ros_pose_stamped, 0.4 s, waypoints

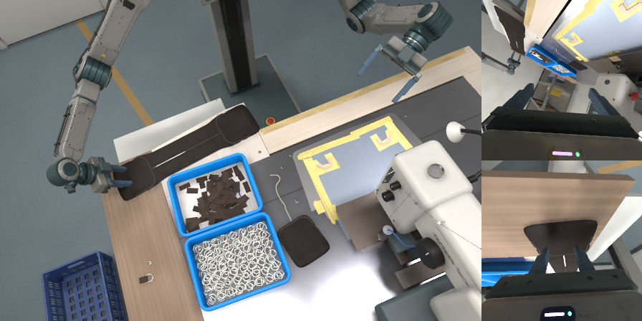R 504 -595 39, -6 57 -82, -99 -11 0, 49. L 661 200 250, 29 -82 -50, 83 48 -29, 110. Camera 1134 -291 1090, -44 6 -89, 36 92 -12
right_pose: {position: {x: 0.5042, y: -0.5955, z: 0.0392}, orientation: {x: -0.711, y: 0.636, z: 0.223, w: 0.199}}
right_gripper: {position: 0.0493}
left_pose: {position: {x: 0.6614, y: 0.1998, z: 0.2496}, orientation: {x: 0.369, y: 0.783, z: -0.354, w: 0.354}}
left_gripper: {position: 0.1100}

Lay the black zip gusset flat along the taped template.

right_pose: {position: {x: 0.5050, y: -0.5952, z: 0.0441}, orientation: {x: -0.710, y: 0.637, z: 0.223, w: 0.202}}
right_gripper: {position: 0.0764}
left_pose: {position: {x: 0.6615, y: 0.1998, z: 0.2495}, orientation: {x: 0.369, y: 0.782, z: -0.354, w: 0.355}}
